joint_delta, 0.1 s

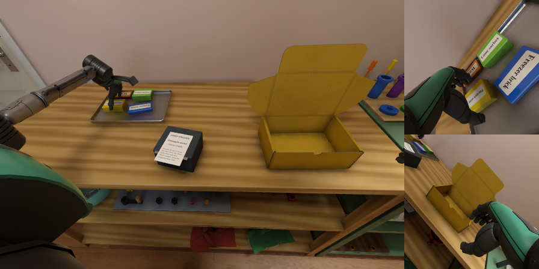R joints 57 92 -57 129 92 -28 -11, 452 -225 1031, 31 18 -94, 67 66 34, 55, tips 15 12 124, 21 82 125, 4 82 126, -13 82 122, -27 85 109. L joints 45 70 -40 66 43 -57 23, 512 672 908, -16 30 -94, -88 -48 -1, 80, tips 15 1 124, 21 -94 125, 4 -94 125, -13 -95 121, -27 -94 107. Torso joints 282. Base. Head 27 41. Camera 112 39 1339, 61 34 -71, 45 -89 -4

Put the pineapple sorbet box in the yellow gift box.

R500500500500500500500499t500500500i500501500m500500500r500500500l499500499 L493492497490493513505501t500500500i500500500m500500500r500500500l499498499 B500500500 E500500
